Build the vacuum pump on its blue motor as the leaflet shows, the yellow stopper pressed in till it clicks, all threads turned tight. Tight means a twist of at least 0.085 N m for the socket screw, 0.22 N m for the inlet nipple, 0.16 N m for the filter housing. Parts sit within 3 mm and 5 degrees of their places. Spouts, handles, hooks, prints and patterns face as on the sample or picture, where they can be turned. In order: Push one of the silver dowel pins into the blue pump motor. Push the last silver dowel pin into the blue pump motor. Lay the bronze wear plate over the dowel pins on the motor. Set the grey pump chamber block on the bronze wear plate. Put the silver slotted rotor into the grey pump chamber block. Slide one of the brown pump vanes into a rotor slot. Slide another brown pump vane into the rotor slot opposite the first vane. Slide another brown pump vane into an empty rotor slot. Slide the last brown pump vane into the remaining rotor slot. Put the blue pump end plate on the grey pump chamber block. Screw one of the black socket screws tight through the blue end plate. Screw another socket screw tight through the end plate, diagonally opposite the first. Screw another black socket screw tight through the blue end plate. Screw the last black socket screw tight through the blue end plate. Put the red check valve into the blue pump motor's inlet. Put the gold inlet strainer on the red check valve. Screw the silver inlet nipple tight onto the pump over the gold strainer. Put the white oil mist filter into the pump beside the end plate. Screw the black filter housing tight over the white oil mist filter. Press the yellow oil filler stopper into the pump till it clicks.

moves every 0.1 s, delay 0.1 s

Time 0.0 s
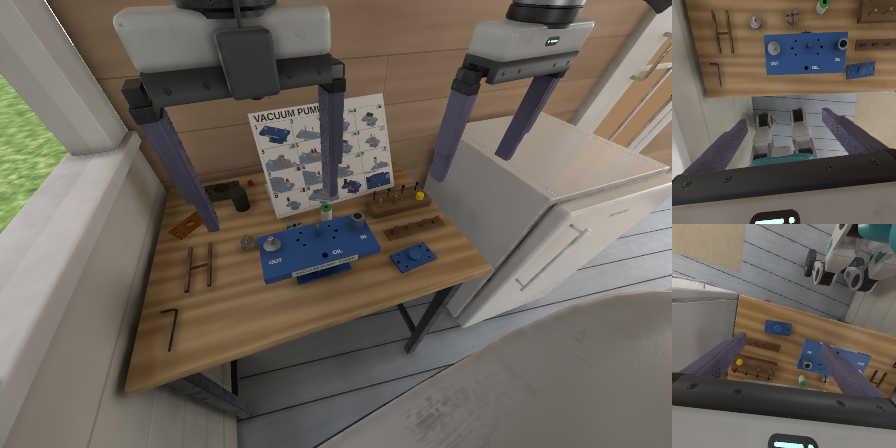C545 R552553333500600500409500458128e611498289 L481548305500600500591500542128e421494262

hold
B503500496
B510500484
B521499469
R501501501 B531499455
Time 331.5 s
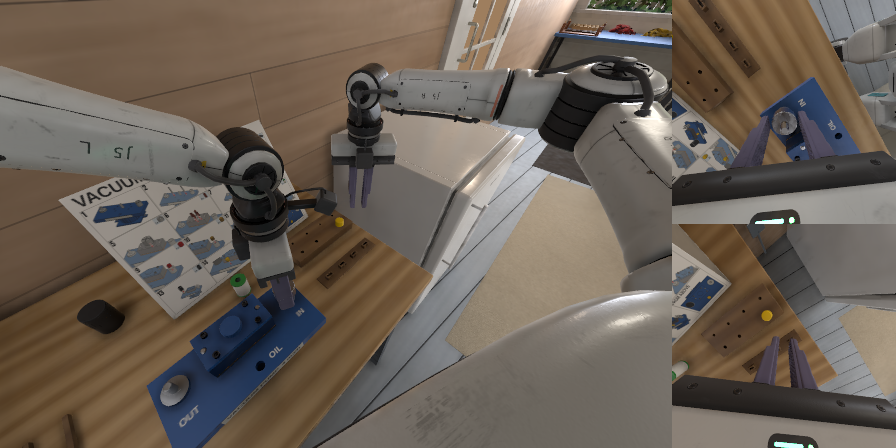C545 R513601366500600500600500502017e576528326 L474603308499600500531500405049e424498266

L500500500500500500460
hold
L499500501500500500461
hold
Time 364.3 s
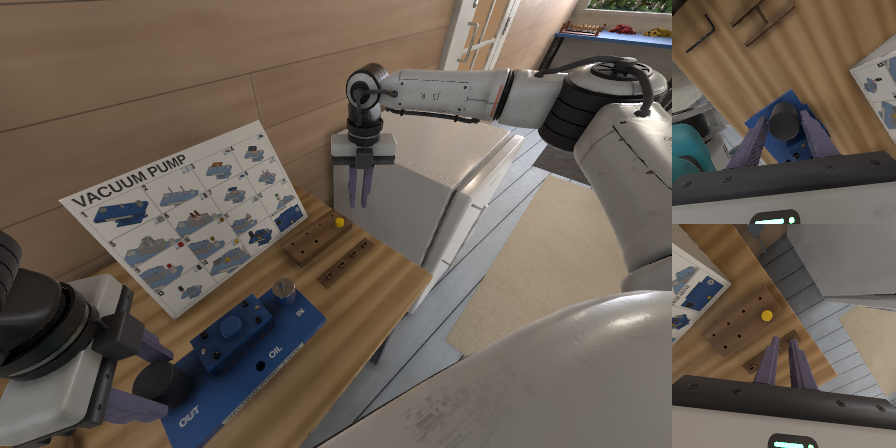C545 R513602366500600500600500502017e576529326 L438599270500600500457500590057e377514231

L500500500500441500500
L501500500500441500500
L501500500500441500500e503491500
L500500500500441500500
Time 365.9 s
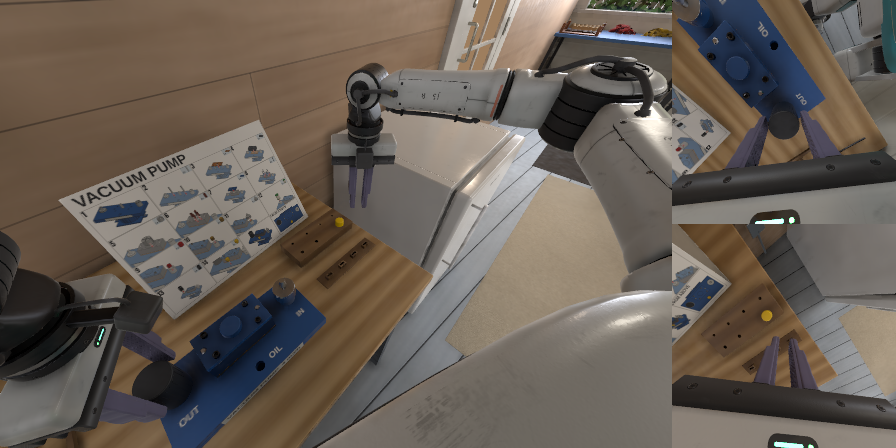C545 R513601366500600500600500502017e576528326 L438599270500600500527500404057e381503230

L500500500500501500486
hold
hold
hold
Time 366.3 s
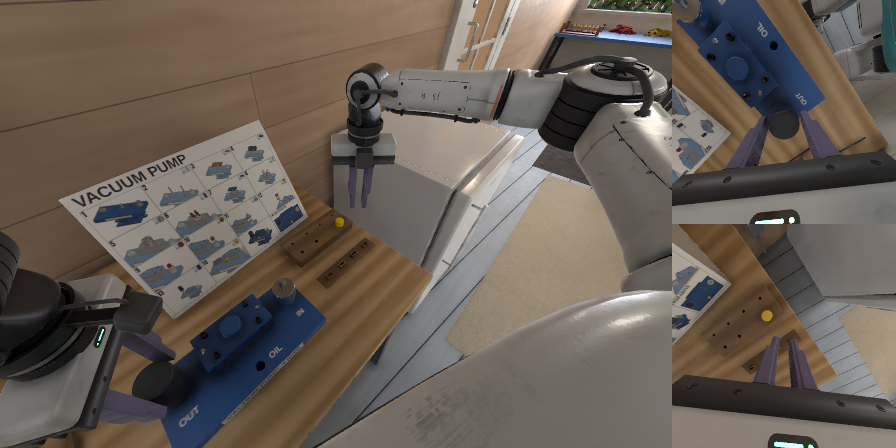C545 R513601366500600500600500502017e576528326 L438599270500600500526500403047e381503230

hold
hold
L500500500500513500494
L500500500500537500500e498503500
L500500500500553500500
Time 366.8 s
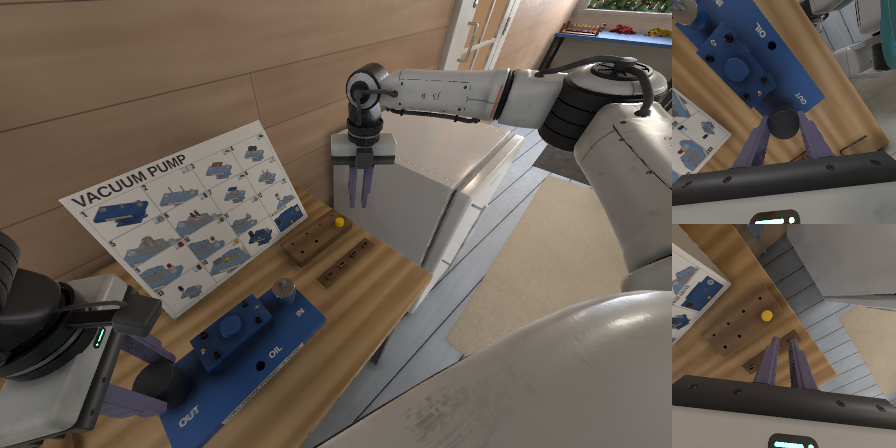C545 R513602366500600500600500502017e576528326 L438599270500600500511500401046e381503230

L500500500500558500500
L500500500500559500500e496508500
L500500499500559500500
L500500499500559500500
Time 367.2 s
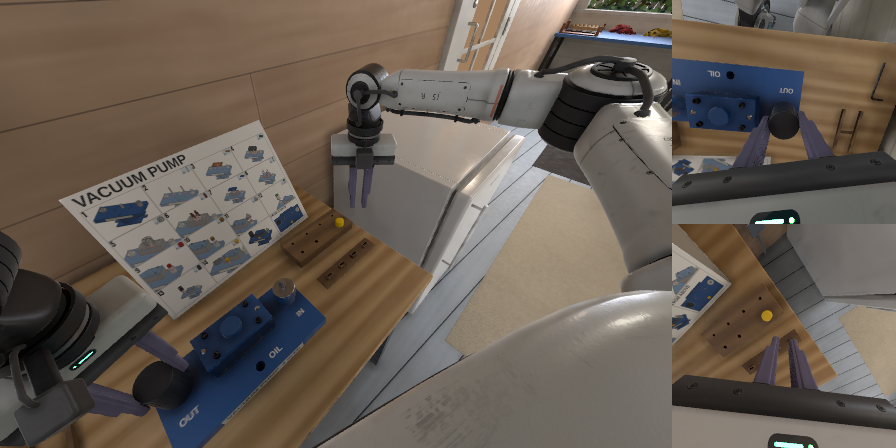C545 R513602366500600500600500502017e576528326 L438599270500600500440500420046e379506230

L500500499500560500500e498507500
L500500499500560500500
L500500499500559500500
L499500499500559500500e498506500
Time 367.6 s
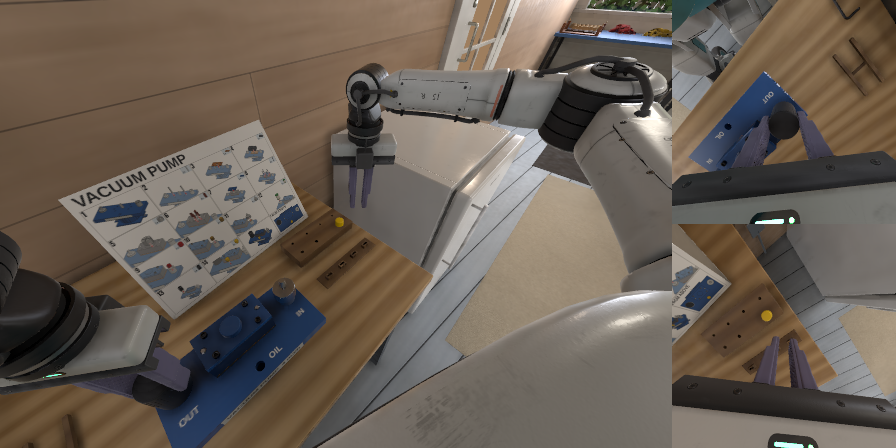C545 R513602366500600500600500502017e576528326 L438599270500600500400500507046e378511230

L499500499500559500500
L499500499500559500500
L499500499500559500500e499505500
L499500499500560500500
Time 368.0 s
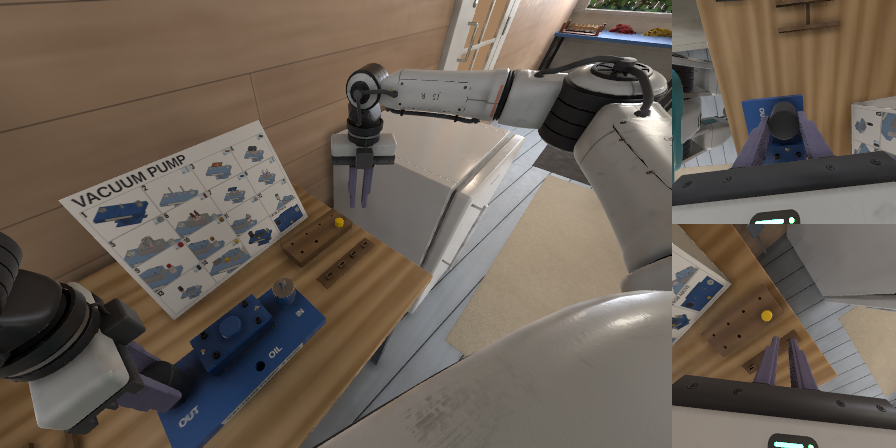C545 R513602366500600500600500502017e576528326 L438599270500600500442500582046e377513231

L499500499500560500500
L499500500500559500500e500504501
L499500500500559500500
L499500500500559500500
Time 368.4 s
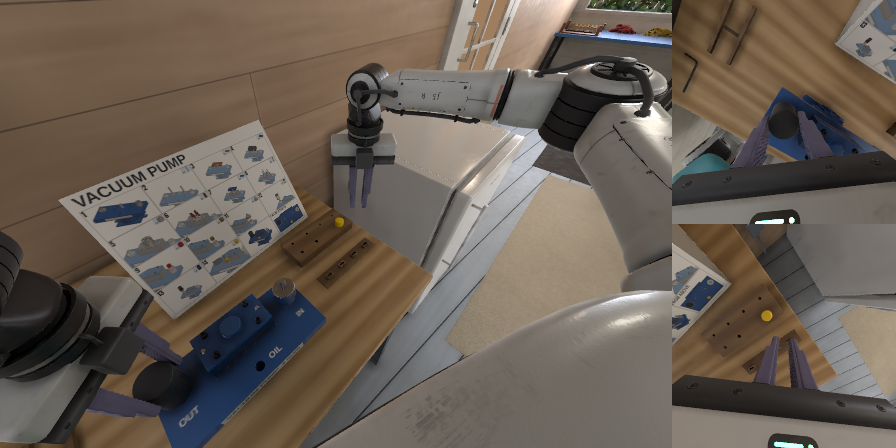C545 R513602366500600500600500502017e576528326 L438599270500600500527500596046e376516231

L499500500500559500500e500504501
L499500500500559500500
L499500500500560500500
L499500500500560500500e499504500
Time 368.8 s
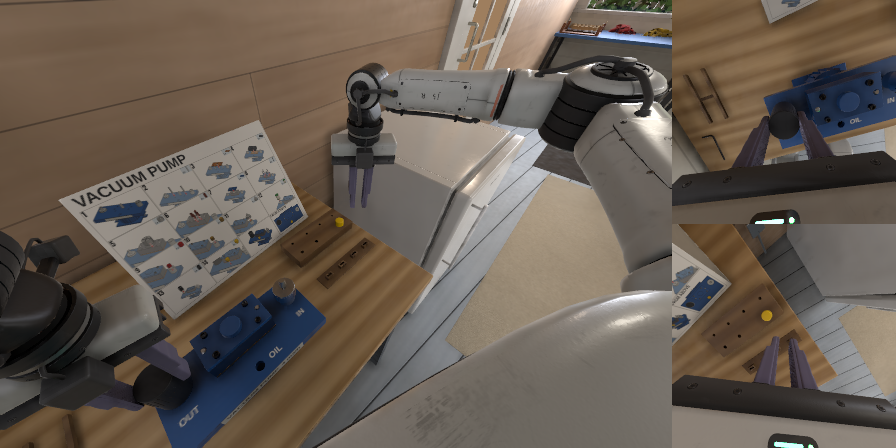C545 R512601366500600500600500502017e576528326 L438599270500600500592500540046e375518231

L499500500500559500500
L499500500500559500500
L500500500500559500500e499504500
L500500500500546500500
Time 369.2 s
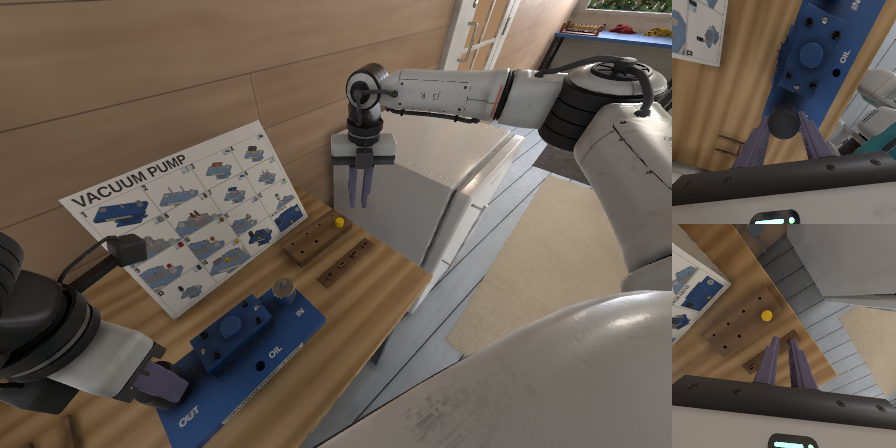C545 R513602366500600500600500502017e576528326 L438599270500600500589500454046e375520231

L500500500500523500500
hold
hold
L500500500500500500510
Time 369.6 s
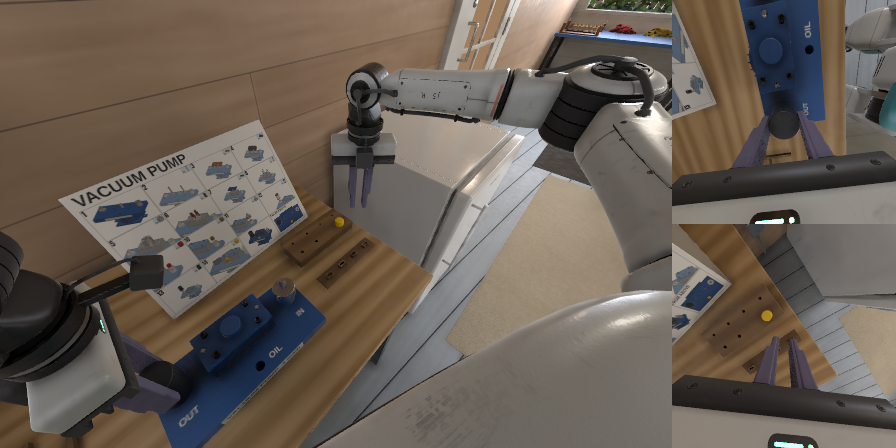C545 R513601366500600500600500502017e576528326 L438599270500600500570500429046e375520231

hold
hold
hold
L500500500500496500500
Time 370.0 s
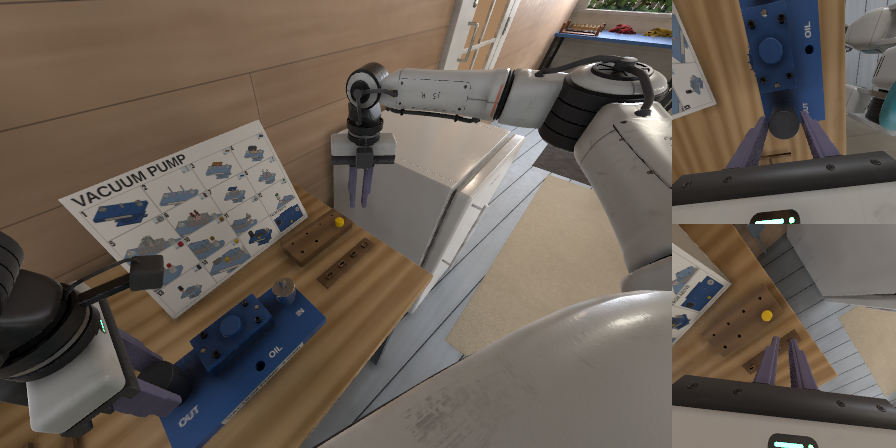C545 R513601366500600500600500502017e576528326 L438599270500600500570500429056e375520231

L500500500500475500500
L500500500500453500500e501495500
L500500500500443500500
L500500500500441500500
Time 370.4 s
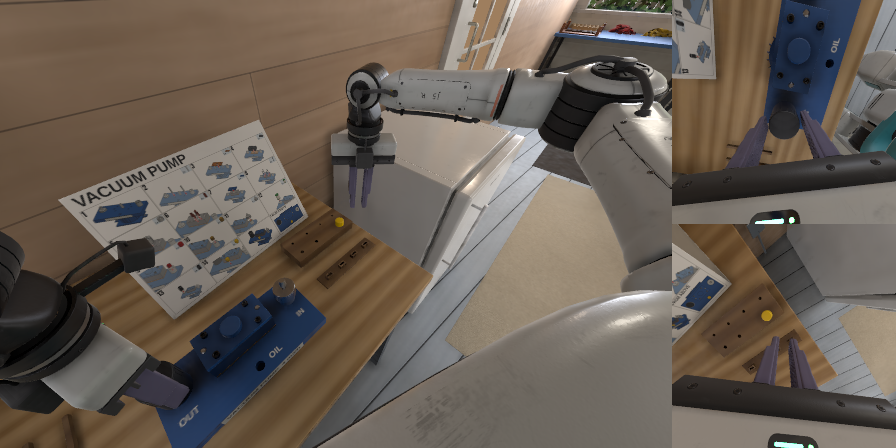C545 R513601366500600500600500502017e576528326 L438599270500600500598500479056e375519231

L500500500500441500500e502493500
L500500500500441500500
L500500500500441500500
L500500500500441500500e500496499
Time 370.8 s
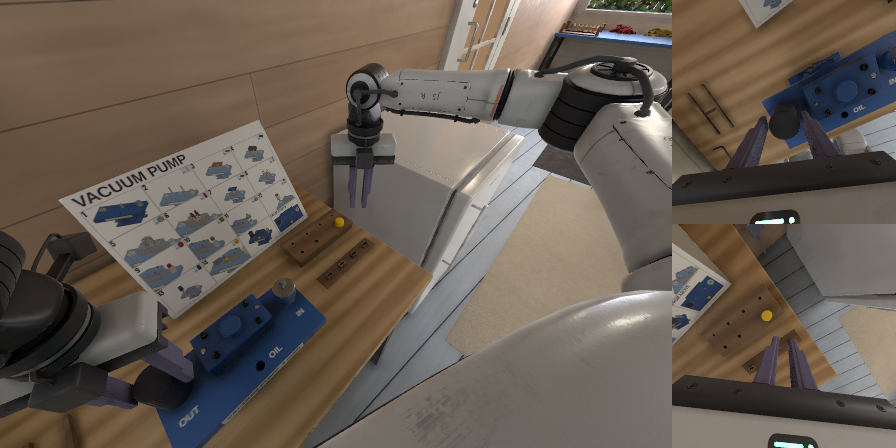C545 R513602366500600500600500502017e576528326 L438599270500600500578500562056e376517231

L500500500500441500500
L500500500500441500500e501494499
L500500500500441500500
L500499500500441500500
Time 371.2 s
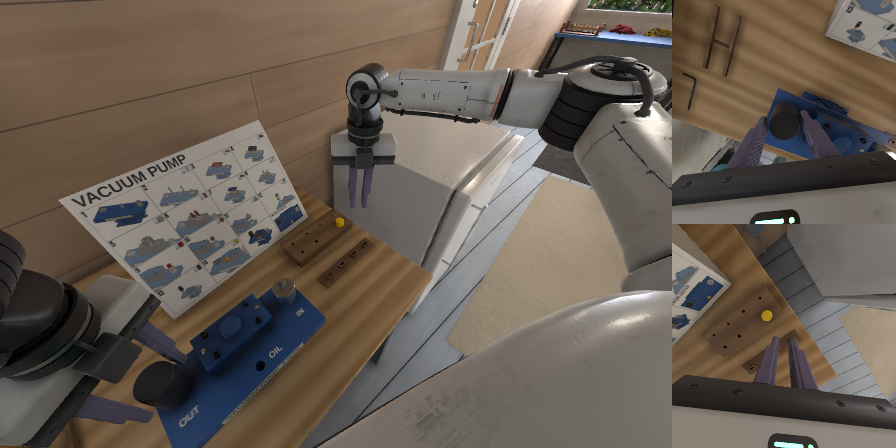C545 R513602366500600500600500502017e576528326 L438599270500600500501500600056e376515231

L500500500500441500500e502493499
L500500500500441500500
L500500500500441500500
L500500500500440500500e502493499
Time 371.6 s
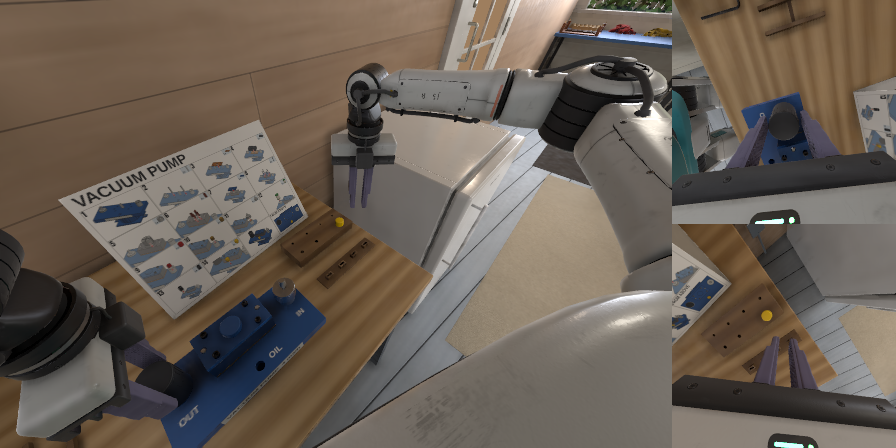C545 R513601366500600500600500502017e576528326 L438599270500600499431500572056e377513231

L500500500500440500500
L501500500500441501500
L500500500500441501500e503492500
L500500500500441500500
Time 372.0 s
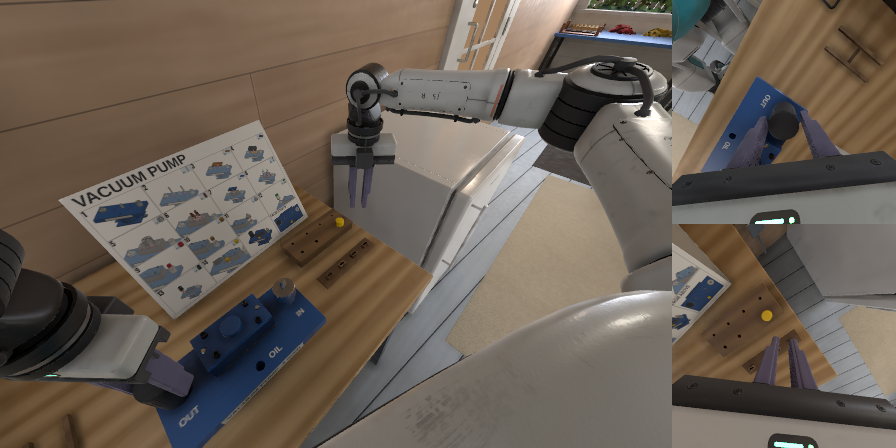C545 R513601366500600500600500502017e576528326 L438599270500600499400500492056e378510231

L500500500500441500500
L500500500500441500500e504491500
L500500500500441501500
L500500500500441501500
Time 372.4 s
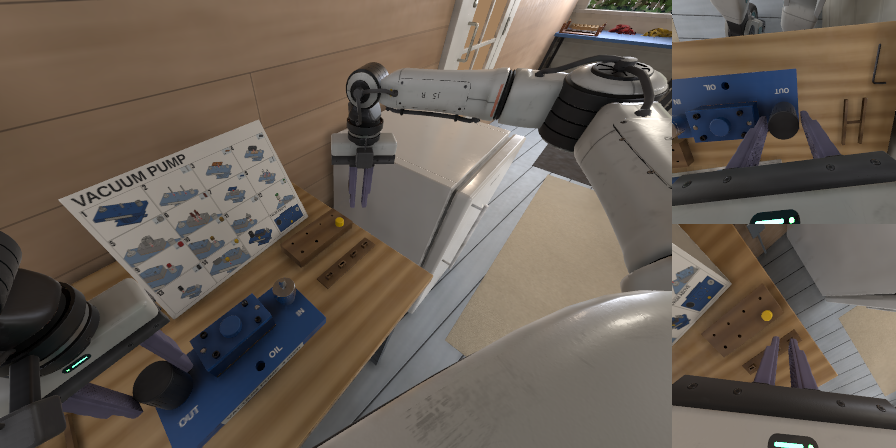C545 R513601366500600500600500502017e576528326 L438599270500600500443500418056e379507230

L500500500500441500500
L500499500500445500500e504490499
L500500500500466500500
L500500500500488500500
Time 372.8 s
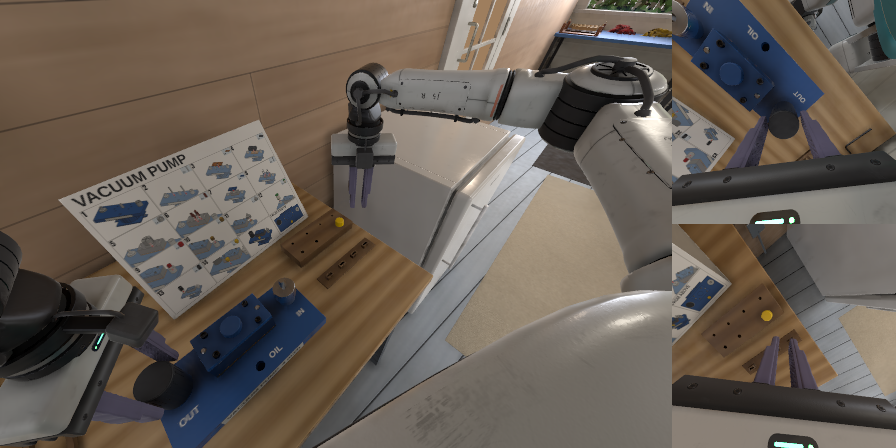C545 R513601366500600500600500502017e576528326 L438599270500600500524500403056e381503230

hold
hold
L500500500500500500486
hold
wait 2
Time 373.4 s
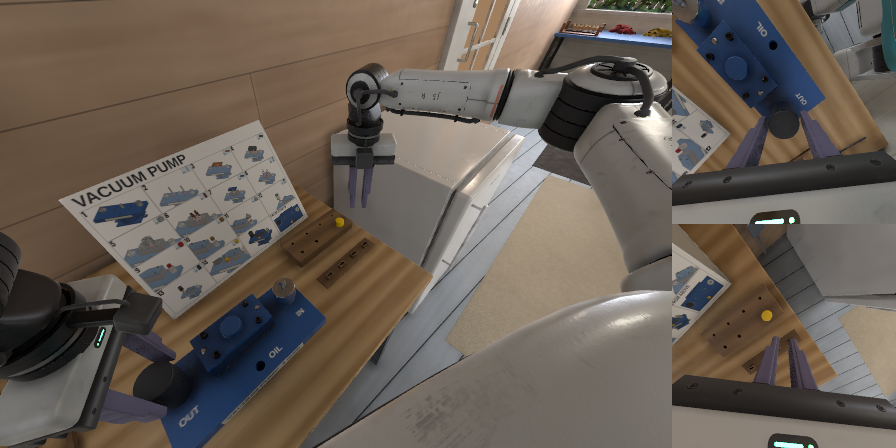C545 R513602366500600500600500502017e576528326 L438599270500600500526500403056e381503230

hold
hold
L500500500500504500500
L500500500500525500494
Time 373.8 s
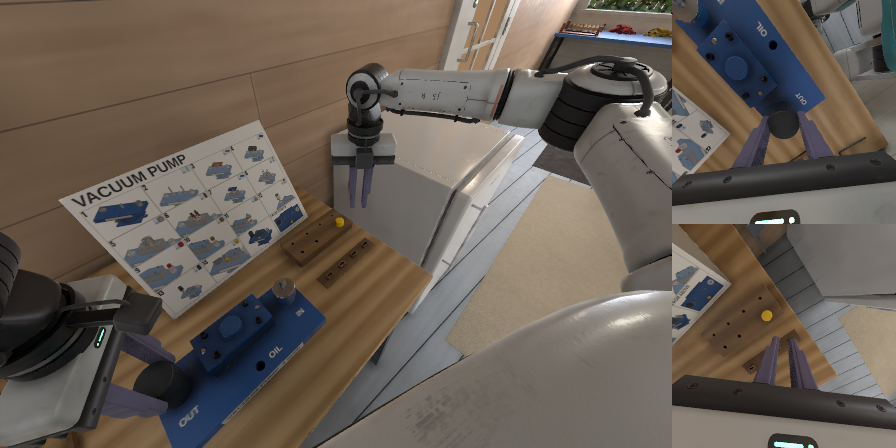C545 R513602366500600500600500502017e576528326 L438599270500600500524500403046e381503230

L500500500500547500500
L500500500500557500500e497507501
L500500500500559500500
L500500500500559500500
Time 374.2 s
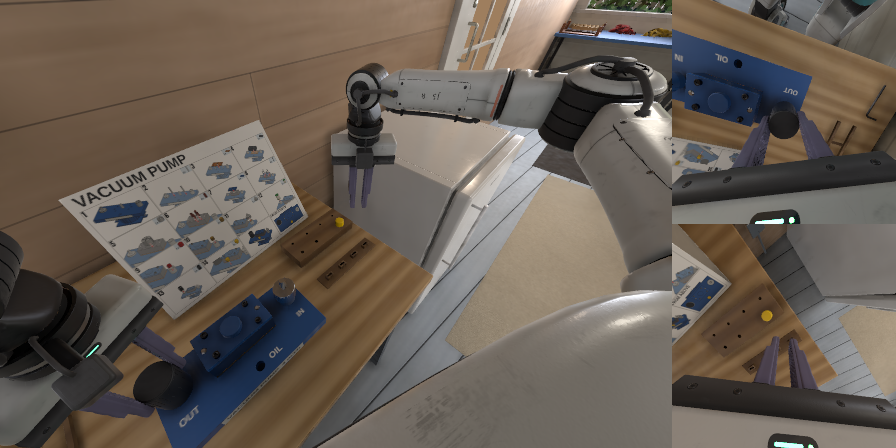C545 R513602366500600500600500502017e576528326 L438599270500600500448500414046e379506230

L500500499500559500500e497507500
L500500499500559500500
L500500499500559500500
L500500499500559500500e498506500
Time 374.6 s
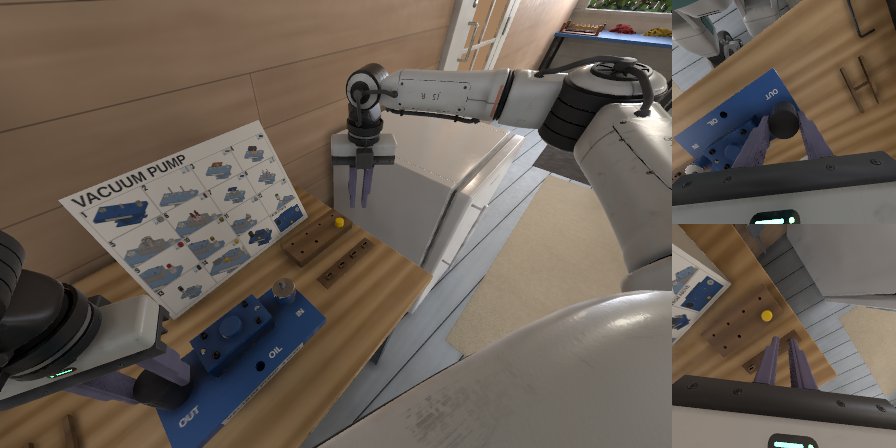C545 R513602366500600500600500502017e576528326 L438599270500600500401500485046e378510231

L500500499500559500500
L499500499500559500500
L499500499500559500500e498504499
L499500499500559500500
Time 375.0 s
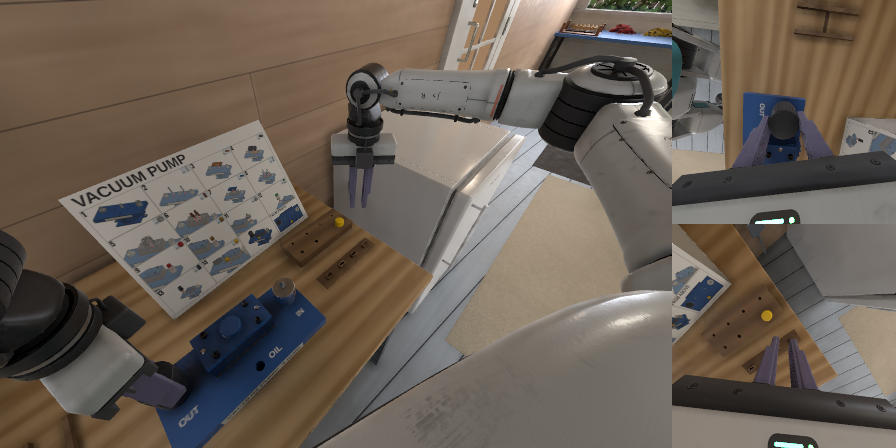C545 R513601366500600500600500502017e576528326 L438599270500600500426500567046e377512231

L499500499500559500500
L499500499500559500500e498505499
L499500500500559500500
L499500500500559500500
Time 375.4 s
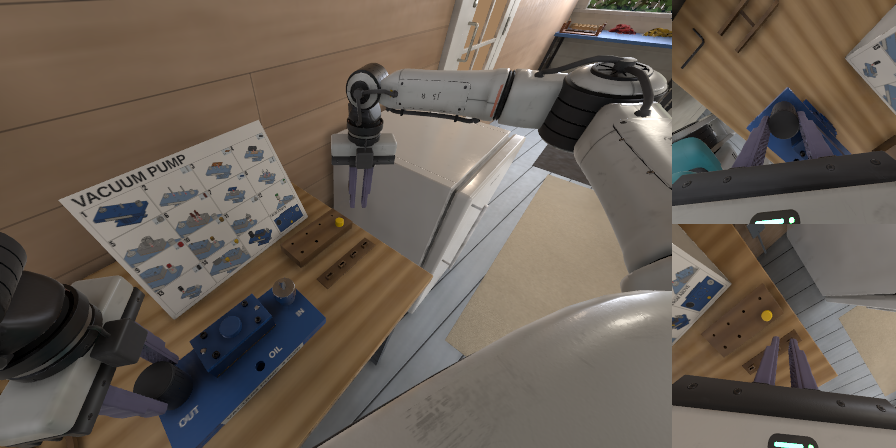C545 R513602366500600500600500502017e576528326 L438599270500600500494500600046e377514231

L499500500500559500500e499505500
L499500500500560500500
L499500500500560500500
L499500500500559500500e500502500
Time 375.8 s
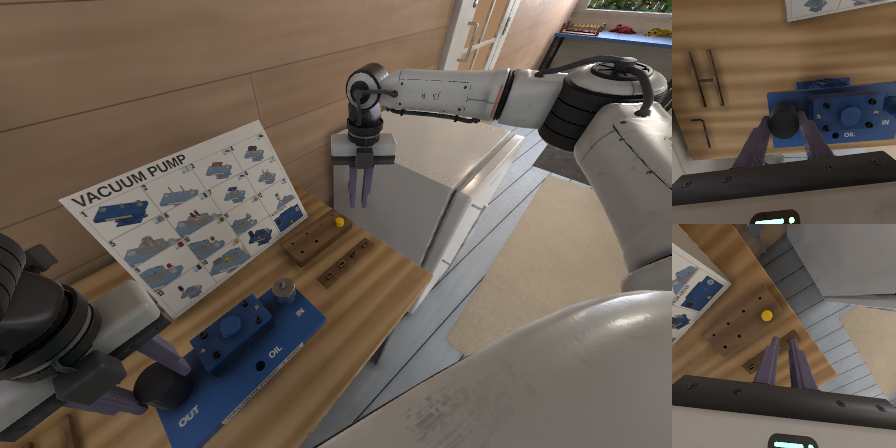C545 R513601366500600500600500502017e576528326 L438599270500600500574500568046e376517231

L499500501500559500500
L499500501500559500500
L499500501500559500500
L499500501500559500500e501501501
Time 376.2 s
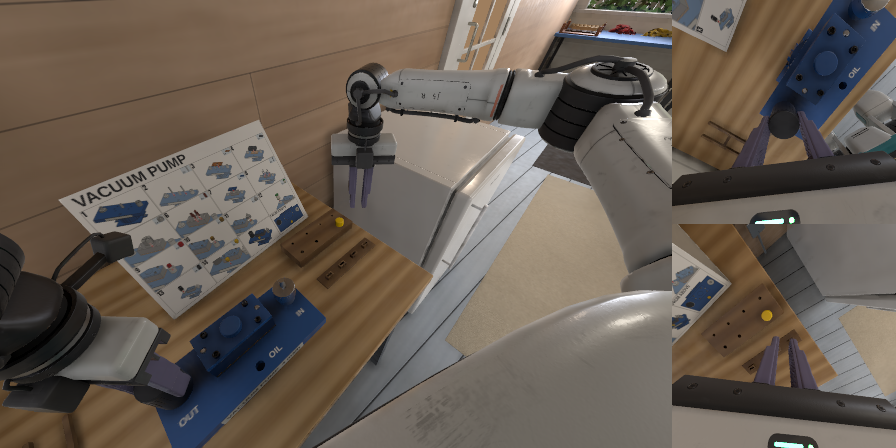C545 R513601366500600500600500502017e576528326 L438599270500600500597500475046e375520231

L500500501500555500500
L500500501500534500500
L500500501500512500500
hold
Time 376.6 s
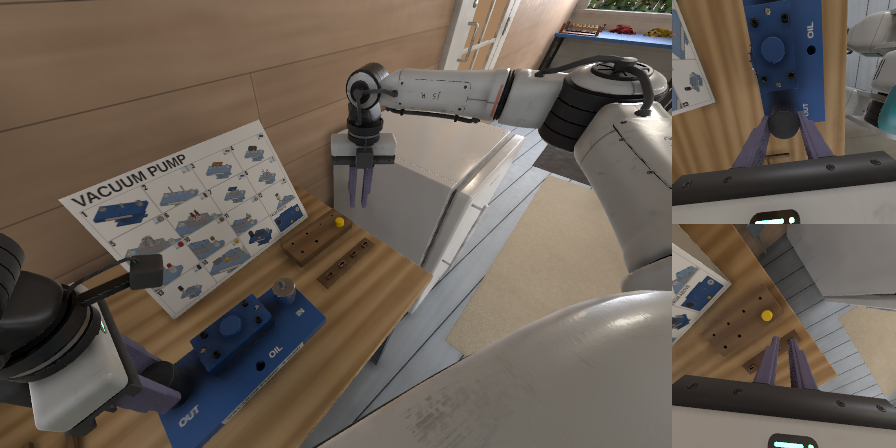C545 R513601366500600500600500502017e576528326 L438599270500600500571500430046e375520231

hold
L500500501500500500510
hold
hold
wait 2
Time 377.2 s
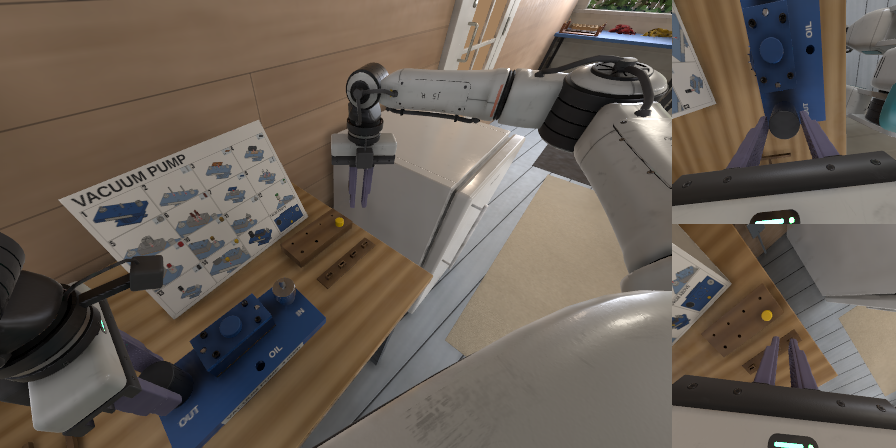C545 R513601366500600500600500502017e576528326 L438599270500600500571500430056e375520231

hold
L500500499500496500500
L500500499500476500500
L500500500500454500500
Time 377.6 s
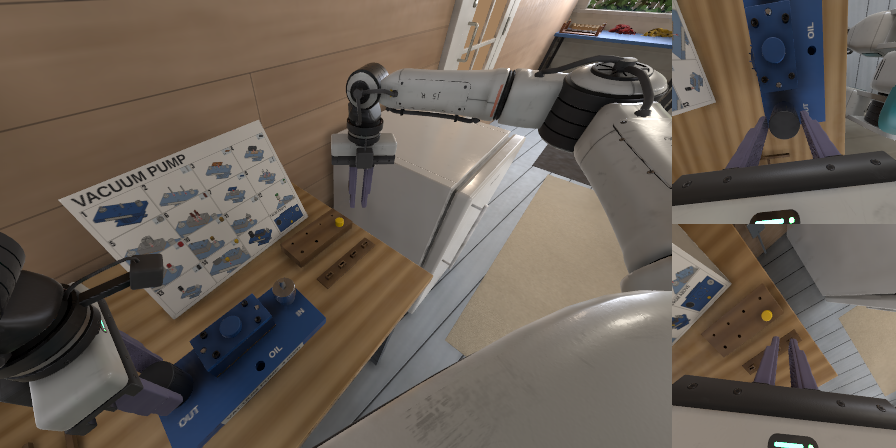C545 R513601366500600500600500502017e576528326 L438599270500600500581500441056e375520231

L500500500500444500500e503493501
L500500500500442500500
L500500500500442500500
L500500500500442500500
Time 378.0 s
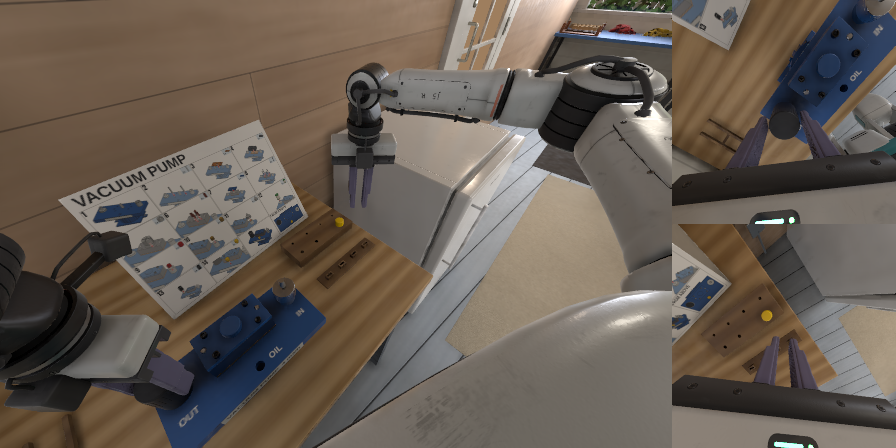C545 R513601366500600500600500502017e576528326 L438599270500600500598500522056e375518231

L500500500500442500500e502494501
L500500500500441500500
L501500500500441500500
L500500500500442500500e502495500
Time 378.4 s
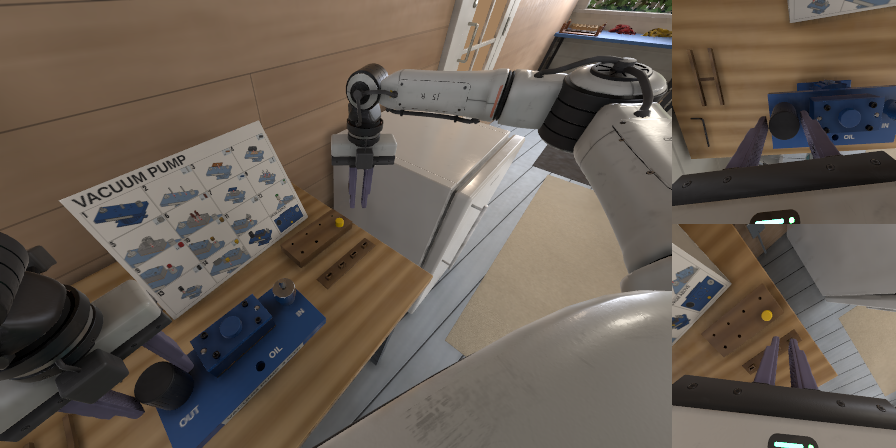C545 R513602366500600500600500502017e576529326 L438600270500600500545500589056e376517231

L500500500500442500500
L500500500500446500500
L500500500500466500500e501496500
hold
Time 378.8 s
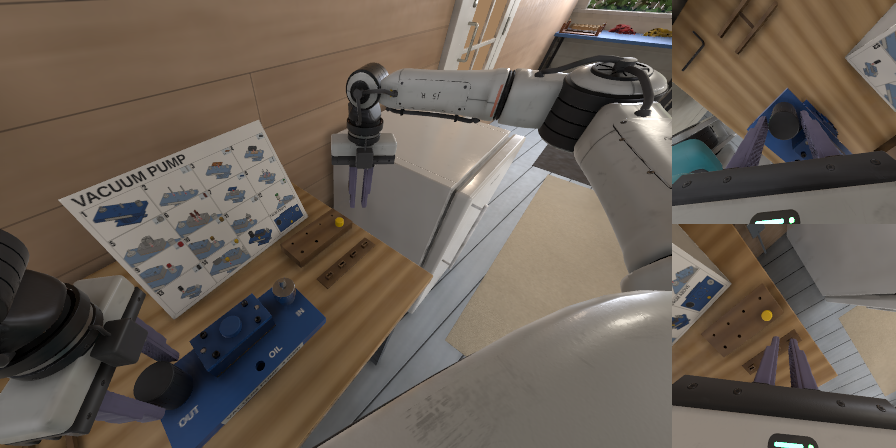C545 R513601366500600500600500502017e576528326 L438599270500600500475500597056e377514231

hold
L500500500500500500500
hold
hold
L500500500500500500486
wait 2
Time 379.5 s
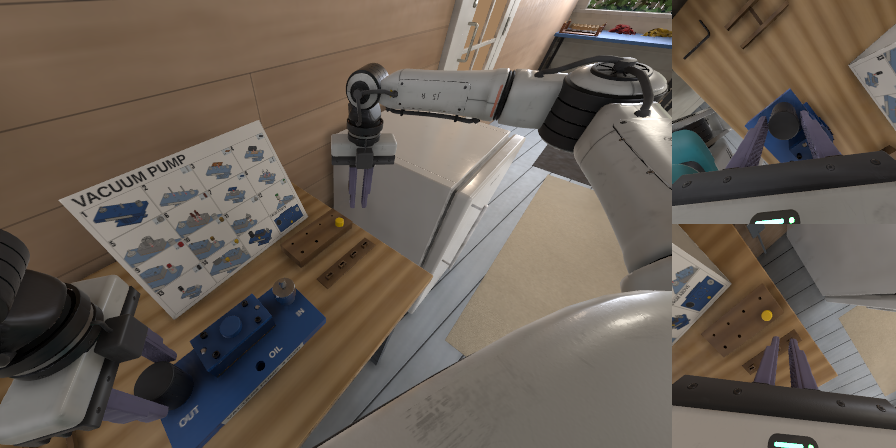C545 R513602366500600500600500502017e576528326 L438599270500600500474500596056e377514231

hold
hold
hold
L500500500500504500494
L500500500500521500500
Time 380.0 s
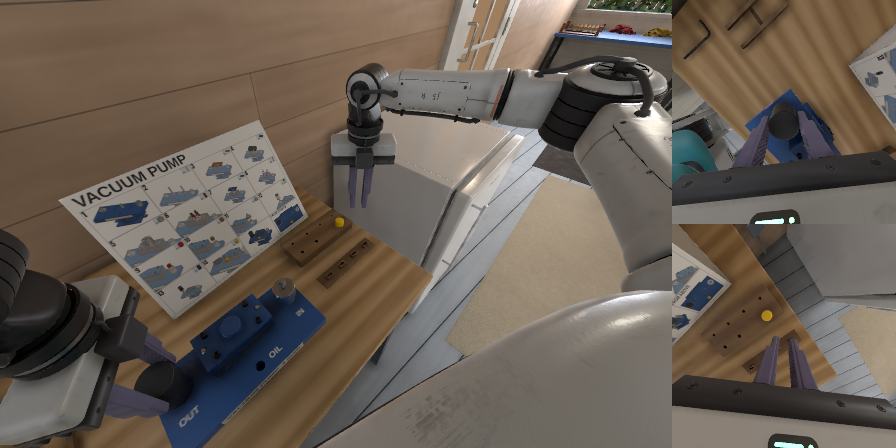C545 R513602366500600500600500502017e576528326 L438599270500600500474500597047e377514231

L500500500500539500500
L500500500500548500500e498503499
L500500500500550499500
L500500500500550499500
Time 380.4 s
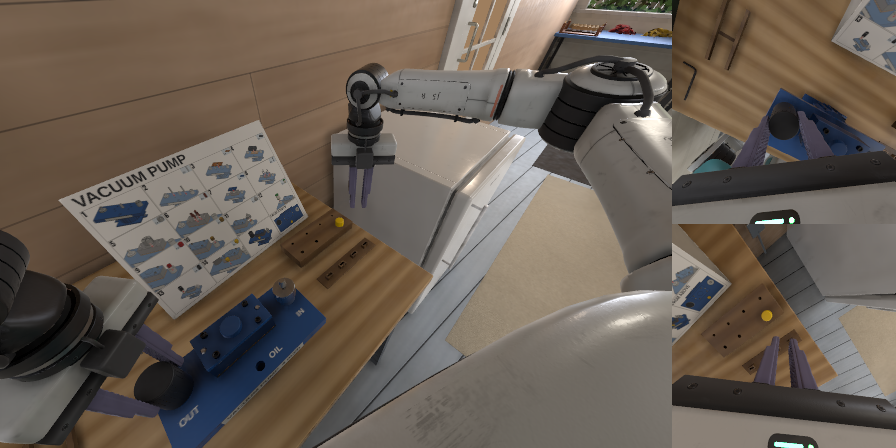C545 R513602366500600500600500502017e576528326 L438600270499600500522500598047e376516231

L500500500500550500500e498503499
L500500500500550500500
L500500500500550500500
L500500500500550500500e498503499
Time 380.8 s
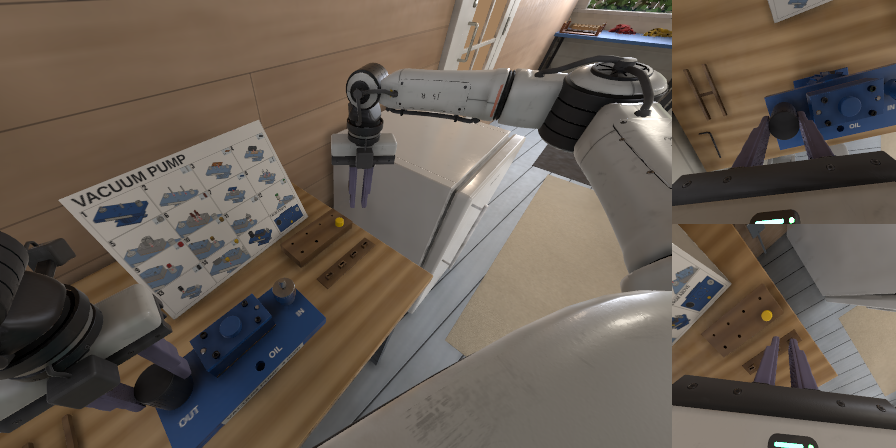C545 R513601366500600500600500502017e576528326 L438600270500600500587500548047e376518231

L500500500500550500500
L500500500500550500500
L500500500500550500500e499502499
L500500499500544500500
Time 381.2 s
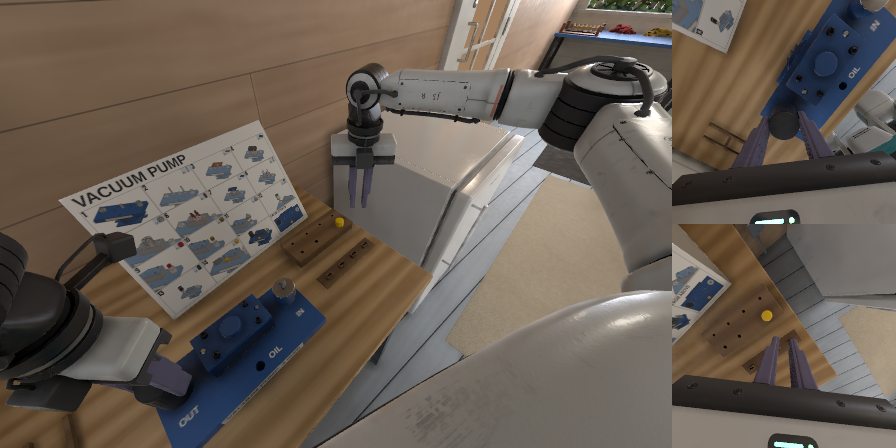C545 R513602366500600500600500502017e576529326 L438600271500600501598500478047e375520231

L499500499500536500500
L500500500500526500500
L500500501500519500500
L500500501500511500500
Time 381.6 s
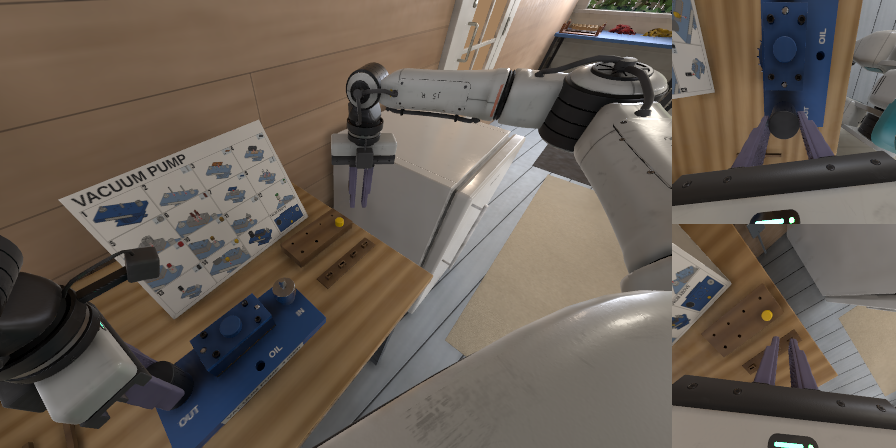C545 R513601366500600500600500502017e576528326 L438599270500600500578500438047e375521231

hold
hold
R500500500500500500523 L500500500500502500510
hold
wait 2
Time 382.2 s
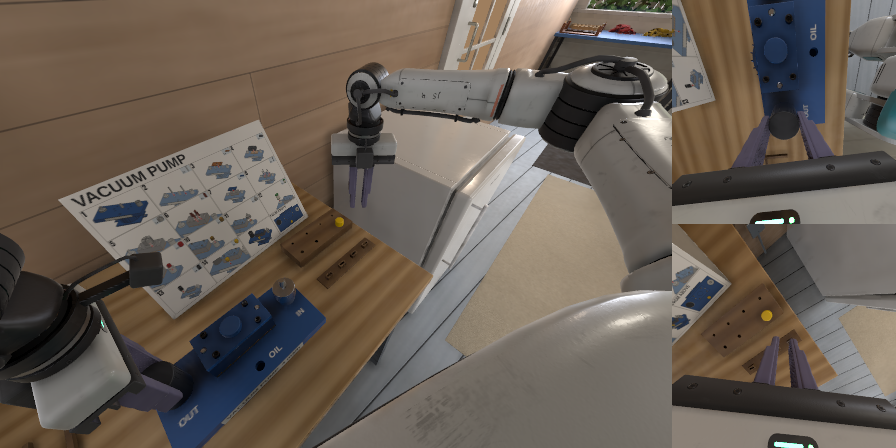C545 R513601366500600500600500502017e576528326 L438599270500600500575500434046e375521231

hold
hold
R496500502500498500500 L500495500
R489501507500493500500 L500486500
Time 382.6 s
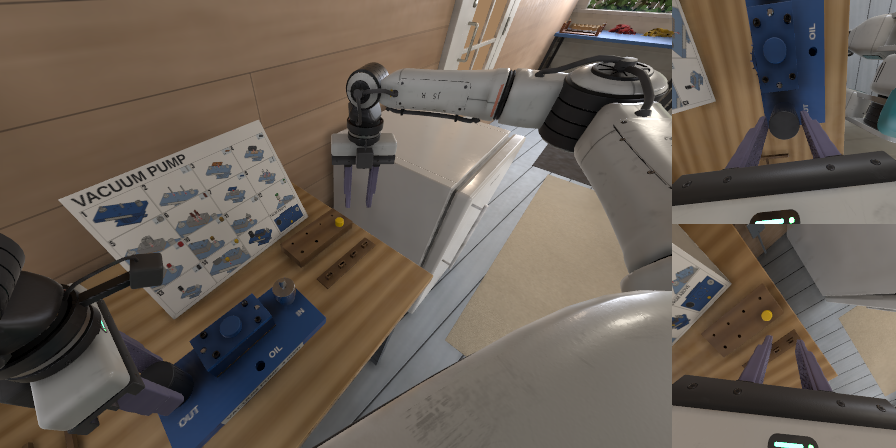C545 R512601366500600500600500502040e575528326 L438599270500600500574500433057e375520231

R482507511500489500500 L499476501500499500500e502486496
R478516513500486500500 L499469503500497500500e504482496
R479524513500486500500 L496464511500490500500
R484527510501490500500 L491463522499480500500
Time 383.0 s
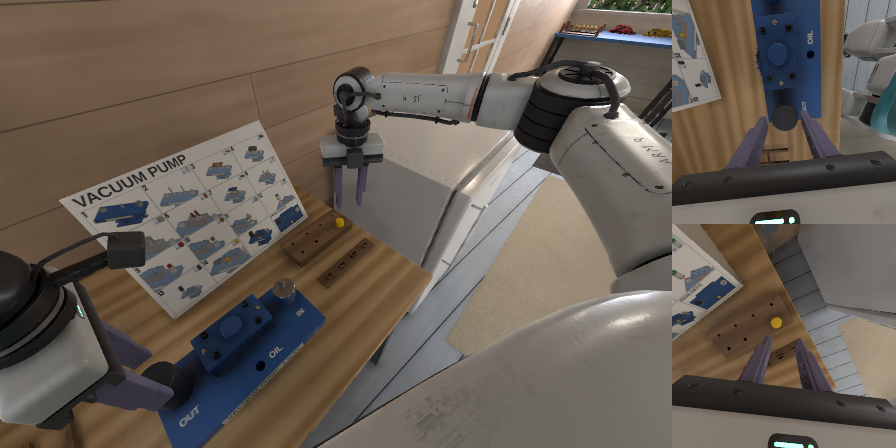C545 R506605370500600500599500516040e567530328 L438590271500600501575500434057e375516229

R490525507501494500500 L484472531499469500500
R495520504 L478489537500459500500e506492507
R498512502500499500500 L471507538500454501500e503499507
R499505500 L467519535500453501500e500506506
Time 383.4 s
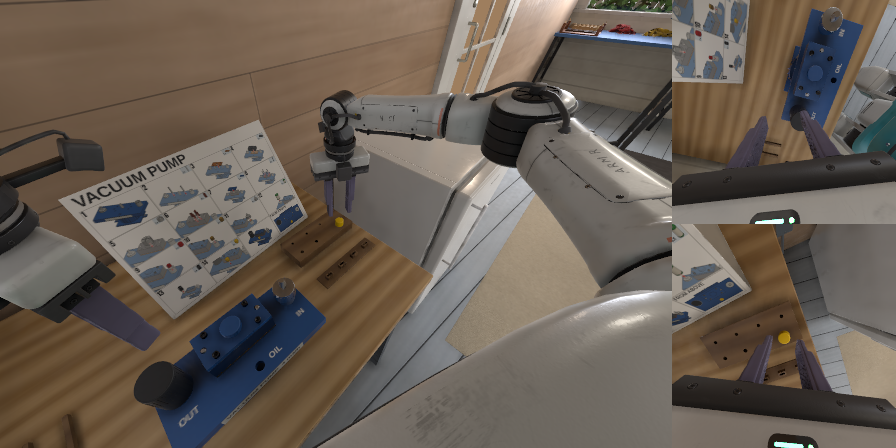C545 R501616374500600500596500527040e559536329 L430579285500600500598500481057e378511232

R500501500 L465527529501455500500e498510504
L464531524501458500500
L465532519501462501500
L468531514501468501500
